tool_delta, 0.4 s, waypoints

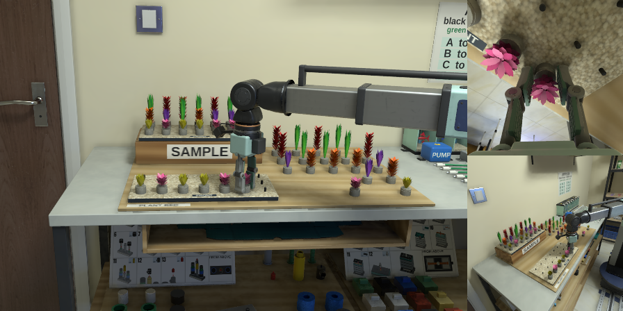R 41 402 1086, 0 100 0, 62 0 78, 31. Base. Camera 445, 1 29 96, 100 -3 0

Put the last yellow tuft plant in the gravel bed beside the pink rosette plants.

R500500485500500500513 B499500500
